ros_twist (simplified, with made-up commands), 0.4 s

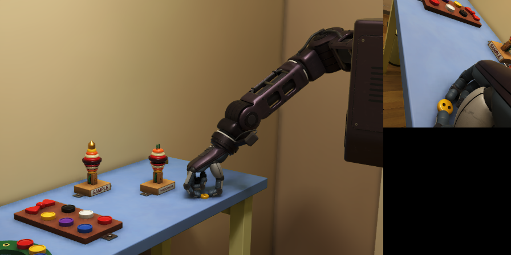R 466 -86 -3, -13 12 -98, 68 73 0, 7, tips 15 25 90, 15 53 91, 6 37 60, -8 34 53, -18 33 48. Camera -170 938 424, 54 -82 -22, -83 -55 2

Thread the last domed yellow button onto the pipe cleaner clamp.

twist: {linear: {x: 0.026, y: 0.004, z: 0.094}, angular: {x: 0.01, y: 0.01, z: -0.57}}
gripper: {position: 0.004}
thumb: {thumb_x: 0.000, thumb_y: 0.000, thumb_z: 0.001}
index: {index_x: 0.000, index_y: 0.000, index_z: 0.001}
middle: {middle_x: 0.000, middle_y: 0.000, middle_z: -0.006}
ring: {ring_x: 0.000, ring_y: 0.002, ring_z: -0.007}
little: {little_x: 0.000, little_y: 0.000, little_z: -0.004}
